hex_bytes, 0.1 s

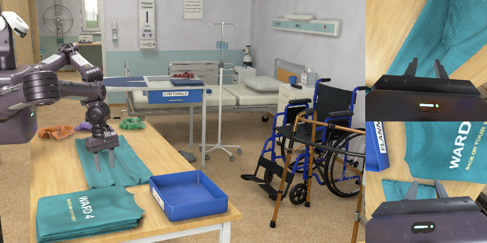R -285 560 1385, 6 100 3, -85 6 -52, 43. L -389 564 1780, -2 100 1, 62 0 78, 43. Base. Camera 1530, 0 27 96, 100 0 0

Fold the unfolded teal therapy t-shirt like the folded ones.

7CC8027F47D67E47679B677E8167F17F37F68E59B1800800800
